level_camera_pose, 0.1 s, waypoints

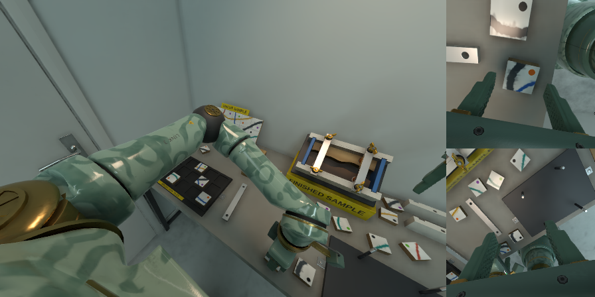R 401 238 143, -1 100 0, 52 0 -85, 64. L 156 496 137, -1 100 0, -71 -1 -71, 64. Base. Head 36 39. Camera 544, 0 63 78, 100 0 0
R600559286499600500552500415064 L539624284499600500429499429064 B500500500 E500500

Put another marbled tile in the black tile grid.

R600560286499600500552501415064 L539624284500600499430499429064 B500501500
